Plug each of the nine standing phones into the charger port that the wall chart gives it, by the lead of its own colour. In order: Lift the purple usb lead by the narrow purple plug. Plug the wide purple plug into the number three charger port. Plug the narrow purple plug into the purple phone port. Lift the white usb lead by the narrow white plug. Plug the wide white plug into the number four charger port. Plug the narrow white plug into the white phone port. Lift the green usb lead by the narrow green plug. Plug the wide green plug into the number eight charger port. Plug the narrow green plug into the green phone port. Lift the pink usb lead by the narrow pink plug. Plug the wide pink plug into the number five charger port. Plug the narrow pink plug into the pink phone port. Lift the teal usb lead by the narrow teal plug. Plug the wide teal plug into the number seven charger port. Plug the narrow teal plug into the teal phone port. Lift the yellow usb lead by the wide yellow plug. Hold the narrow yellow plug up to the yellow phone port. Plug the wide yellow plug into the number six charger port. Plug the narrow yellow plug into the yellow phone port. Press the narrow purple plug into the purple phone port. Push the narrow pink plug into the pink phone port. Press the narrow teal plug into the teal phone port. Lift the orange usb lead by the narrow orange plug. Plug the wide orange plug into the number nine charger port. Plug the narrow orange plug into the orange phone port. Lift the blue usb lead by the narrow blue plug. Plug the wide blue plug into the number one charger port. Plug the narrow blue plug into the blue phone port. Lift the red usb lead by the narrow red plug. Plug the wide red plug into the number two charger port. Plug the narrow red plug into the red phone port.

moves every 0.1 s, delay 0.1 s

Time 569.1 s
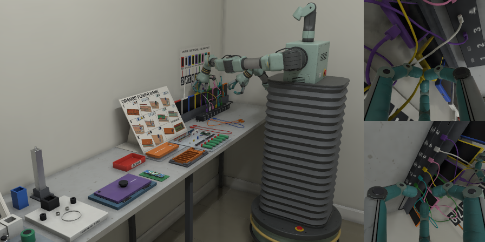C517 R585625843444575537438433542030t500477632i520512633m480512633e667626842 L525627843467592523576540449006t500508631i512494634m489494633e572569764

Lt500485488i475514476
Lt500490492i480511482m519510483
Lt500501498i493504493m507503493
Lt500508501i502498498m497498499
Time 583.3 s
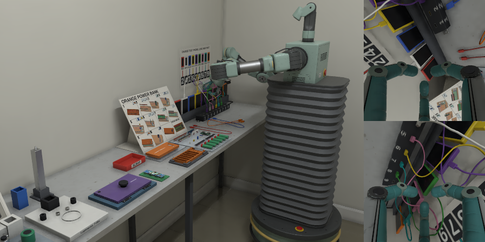C517 R563616873466591523424459550027t500478632i519511632m482511633e645598853 L537614793441571539559571461027t500521633i519489632m481489633e547569705

R529501550
R511506539
R493510527
R484511516
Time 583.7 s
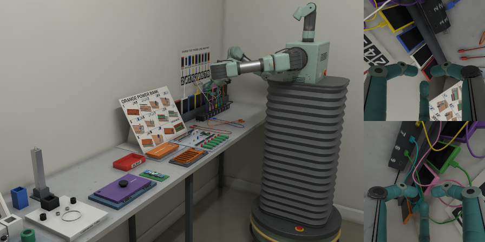C517 R571618890466591522424459550027t500478632i519511632m482511633e650596858 L537614793441571539559571461027t500521633i519489632m481489633e547569705

R484509510
R491504505
hold
hold
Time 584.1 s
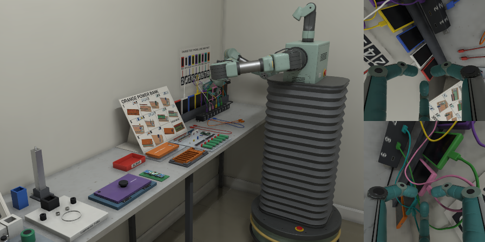C517 R566622894466592522424460550027t500478632i519511632m482511633e647594857 L537614793441571539559571461027t500521633i519489632m481489633e547569705

hold
hold
hold
hold
R500498498 L501499499
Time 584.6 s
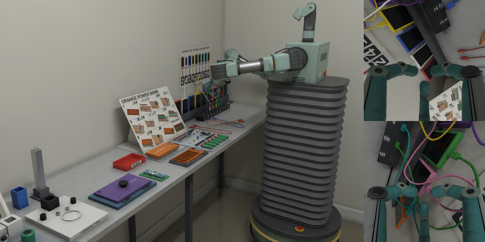C517 R566621894466591522424459550027t500478632i519511632m482511633e647594857 L537614793441571539559571461027t500521633i519489632m481489633e547569705

hold
hold
hold
R497499501t500501500
R494500503t500503499i497498498m503498498
